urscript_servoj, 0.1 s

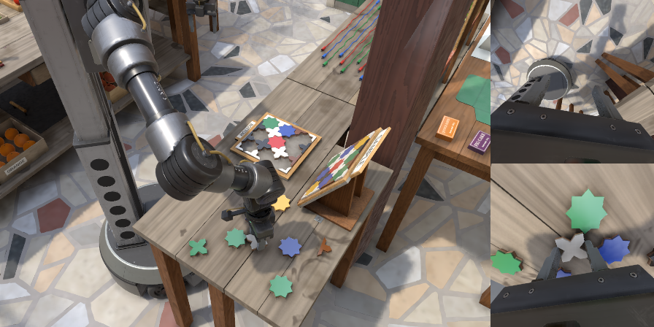R joints 40 67 -83 89 -50 -17 95, 348 -517 832, 0 0 -100, -17 99 0, 47. L joints 79 64 -111 131 -68 -23 45, 319 379 984, 0 0 -100, 95 -30 0, 80. Torso joints 915. Base. Camera 192 -1136 1879, 13 65 -75, 98 -19 0
servoj([0.7036, 1.1698, -1.4465, 1.5570, -0.8697, -0.2929, 1.6589]) # right
rq_move(145) # right
servoj([1.3804, 1.1241, -1.9416, 2.2875, -1.1949, -0.4060, 0.7924]) # left
rq_move(70) # left
set_torso([0.915])
set_base([0.000, 0.000, 0.0000])

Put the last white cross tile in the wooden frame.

servoj([0.7539, 1.1430, -1.4207, 1.6276, -0.9717, -0.3377, 1.7629]) # right
rq_move(172) # right
servoj([1.3801, 1.1246, -1.9412, 2.2839, -1.1934, -0.4038, 0.7882]) # left
set_base([0.000, 0.000, -0.0002])
